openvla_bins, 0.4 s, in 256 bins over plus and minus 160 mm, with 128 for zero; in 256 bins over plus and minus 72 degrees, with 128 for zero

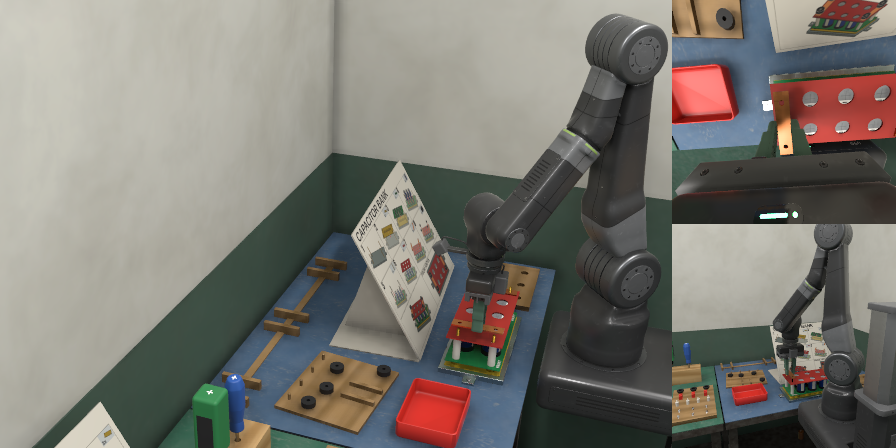R 276 189 1624, -1 90 43, 33 -40 85, 19. Base. Camera 1766, 2 -90 -43

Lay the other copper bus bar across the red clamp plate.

127 129 128 128 128 128 0 128 128 128
